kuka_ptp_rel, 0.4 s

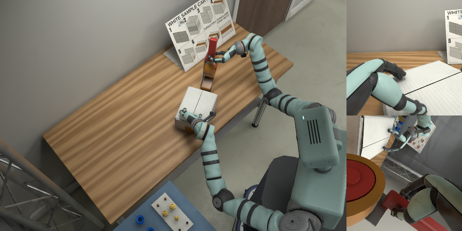R joints 46 37 42 91 111 -104 -81, 609 -429 257, 96 3 -27, 1 99 13, 16, tips 14 22 105, 20 50 106, 4 51 106. L joints 72 5 -37 74 42 -66 91, 617 -181 114, 5 -68 -74, -100 3 -9, 67, tips 18 0 105, 17 -80 106, 5 -79 105. Torso joints 164. Base. Camera 387 535 1419, 21 -45 -87, -93 -36 -4

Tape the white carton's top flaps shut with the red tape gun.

R: PTP_REL {A1 -0.71, A2 -4.50, A3 -0.87, A4 4.99, A5 -3.17, A6 1.58, A7 2.41}
R: GRIP(1.0)
L: PTP_REL {A1 -0.03, A2 -0.04, A3 -0.04, A4 -0.15, A5 -0.05, A6 0.15, A7 -0.06}
L: GRIP(69.2)
